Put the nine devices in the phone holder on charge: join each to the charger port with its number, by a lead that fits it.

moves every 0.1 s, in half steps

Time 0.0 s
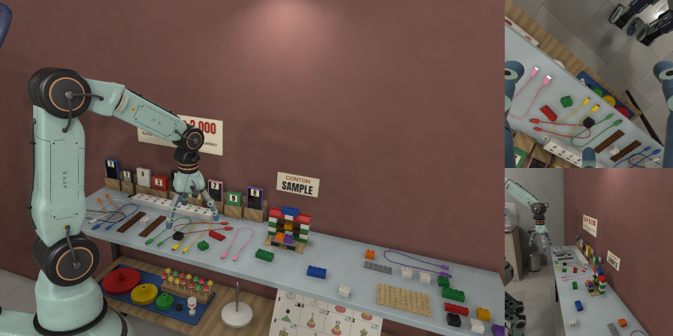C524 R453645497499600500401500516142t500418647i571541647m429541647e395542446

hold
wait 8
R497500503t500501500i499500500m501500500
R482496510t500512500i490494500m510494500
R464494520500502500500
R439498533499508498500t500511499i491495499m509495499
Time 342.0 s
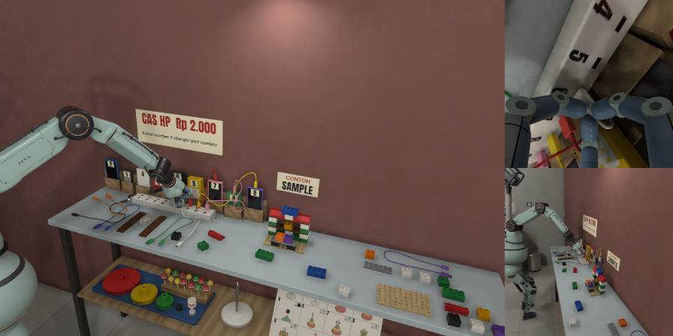C524 R426694609521582553529443577006t500489632i509507632m491506631e355587541

R500510503t500490500i513503503m485504504
R500498503i515503503m483504504
R499486498i513503503m486504503
R497474490i502503499m492504501
R491476474i497502498
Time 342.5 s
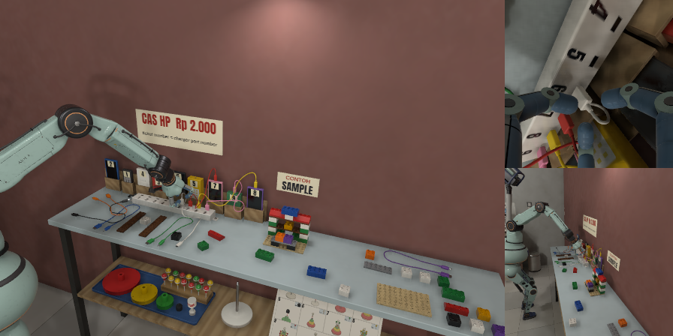C524 R425692608521583553530443577032t500479632i523510635m475510635e354585540

R488480467m499502499
R491490474i497500499m504500498
Rm507499498
Rm507499498
hold
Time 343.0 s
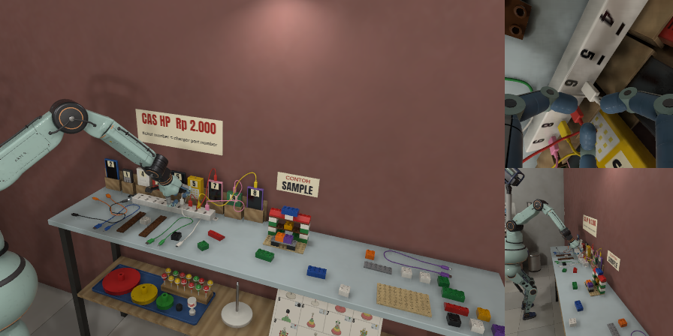C524 R424689603521582553530443577028t500479632i519511633m479511633e353581537

R499500498
R493494483
R487488465498500501500
R481482447489500505500
R476478436480500510500
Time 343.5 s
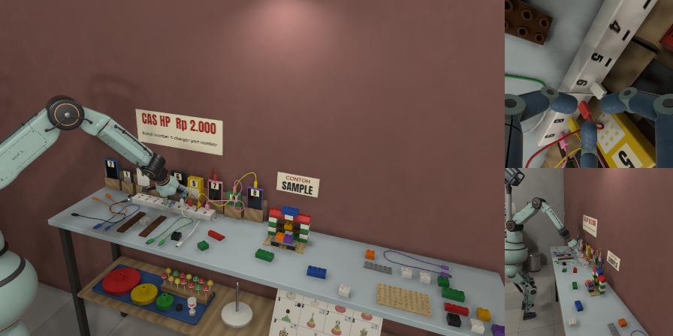C524 R421687596519584550531446579027t500479632i518511633m481511633e351576534

R474476430468502513500
R474478427460502517500
R477480428454502518500
R479484426452504520500
R480486425451504518500
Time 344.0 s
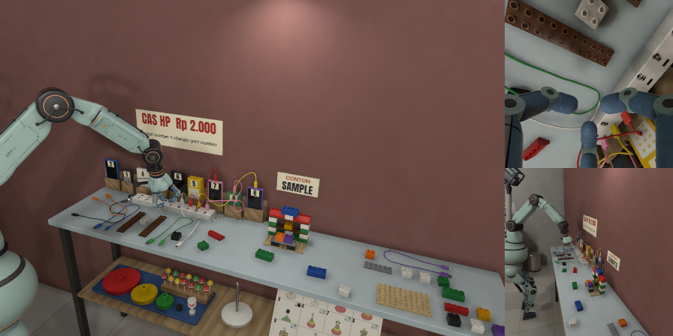C524 R414681576506598518537481591027t500479632i518511633m481511633e347570531

R480488428452504520500
R479496426452504520500
R480506425454502518500
R483520436462502515500
R488530452473502510500
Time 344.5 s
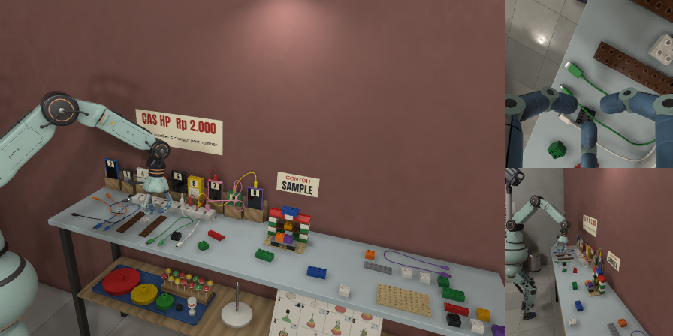C524 R408682556490597479539523589027t500479632i518511633m481511633e349574533

R492534471484500505500
R496532488492500503500
R499522496
hold
R500500500
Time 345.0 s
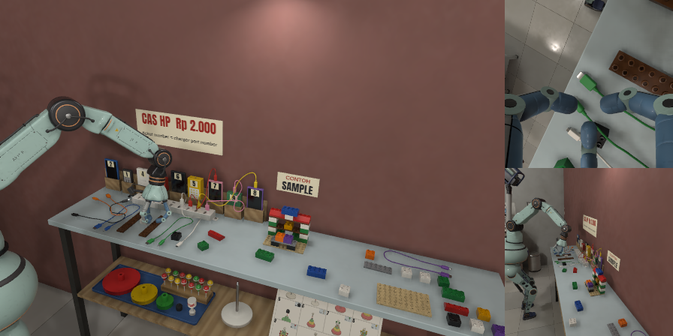C524 R407688552487595472539531587027t500479632i518511633m481511633e352578535

hold
R500498500t500493500i506503500m494503500
R508486497498504501500t500488502i511506502m489506502
R520472493496508501500
R538470487492518503500t500493502
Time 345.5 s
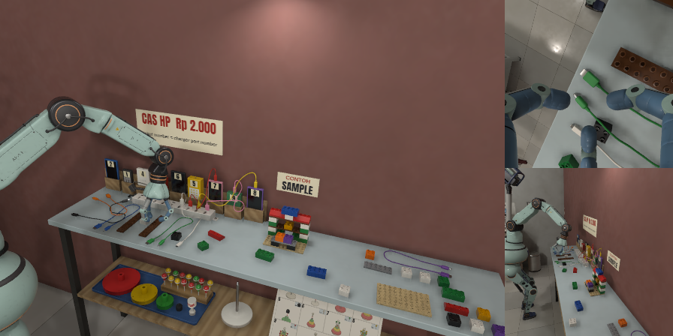C524 R409685551486595471541532585046t500469634i526515634m473515634e353578534

R552478482492524506500
R552500482492526506500
R539522486491522504500
R523532491492514503500
R509532496497508502500
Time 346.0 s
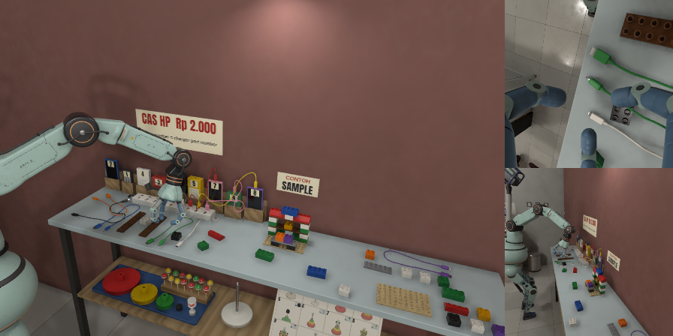C524 R419686547476592468555540573052t500466635i529517635m471517635e363591533

R503520498
hold
hold
R501514494492498489500
R502528486484498477500
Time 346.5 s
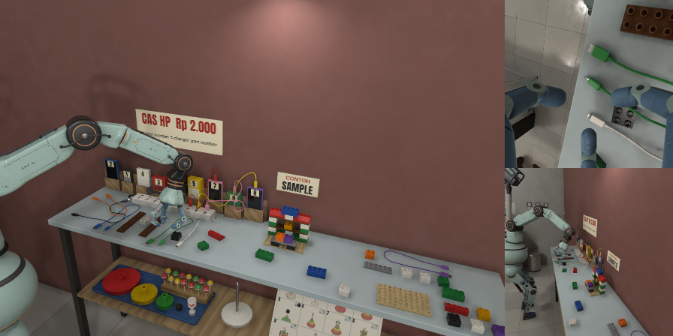C524 R420689546478591466557541571052t500466635i529517635m471517635e364593534

R499530486480498472500
R501530487480498472500
R502534489482498476500
R501536492487498482500
R501534494493498490500
